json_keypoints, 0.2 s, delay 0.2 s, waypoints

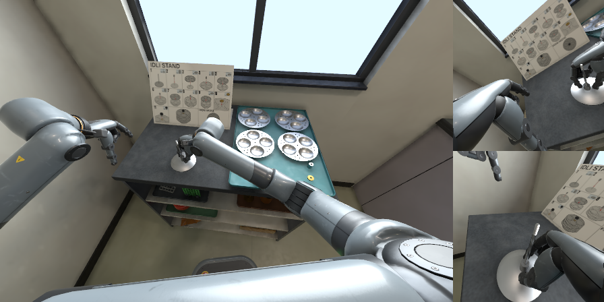R 543 140 27, -22 32 -92, 85 52 -3, 13, tips 17 26 124, 25 66 124, 6 44 74, -13 40 66. L 496 318 164, 1 1 -100, -100 1 -1, 71, tips 17 13 122, 29 -105 124, 6 -43 75, -13 -40 67. Base. Head -5 50. Camera 127 -7 544, 64 -6 -77, -9 -100 0
{"right": {"points": [570.3, 101.4, 137.7, 529.4, 131.7, 27.8, 557.3, 148.7, 27.0], "thumb": [17.0, 25.7, 123.7], "index": [25.2, 65.9, 124.5], "middle": [5.6, 43.8, 73.8], "ring": [-13.1, 40.2, 65.8]}, "left": {"points": [494.8, 317.1, 284.1, 450.5, 318.9, 163.8, 541.2, 317.9, 164.5], "thumb": [16.9, 13.0, 121.8], "index": [29.0, -104.9, 123.5], "middle": [5.6, -43.5, 75.4], "ring": [-13.1, -40.1, 67.1]}, "base": [0.0, 0.0, 0.000], "head": [-0.091, 0.872]}

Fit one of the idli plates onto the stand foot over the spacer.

{"right": {"points": [583.3, 84.7, 164.8, 530.9, 108.8, 55.4, 582.2, 140.0, 54.2], "thumb": [17.0, 5.6, 123.7], "index": [27.6, 86.0, 125.3], "middle": [5.6, 43.8, 74.8], "ring": [-13.1, 40.2, 66.5]}, "left": {"points": [504.5, 284.4, 290.1, 460.2, 286.1, 169.7, 550.9, 285.2, 170.5], "thumb": [16.8, 12.6, 122.0], "index": [29.1, -106.0, 123.5], "middle": [5.6, -44.0, 75.9], "ring": [-13.0, -39.9, 67.1]}, "base": [0.1, 0.0, -0.001]}
